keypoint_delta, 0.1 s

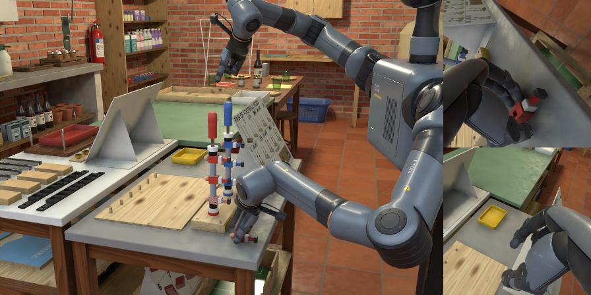R -5 190 1400, -43 90 -3, 19 12 97, 19, tips 17 22 124, 26 71 125, 6 44 75, -13 40 67. L 49 566 1079, -37 92 11, -30 -1 -95, 35, tips 17 -21 123, 26 -72 124, 6 -72 125, -15 -72 121. Base. Camera 586, 0 29 96, 100 0 0

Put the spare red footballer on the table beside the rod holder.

R500500500498500496500501505t500500500i500500500m500500500r500500501 L500502500498499495502499505t500501500i501491500m500499500r500499500 B500500500
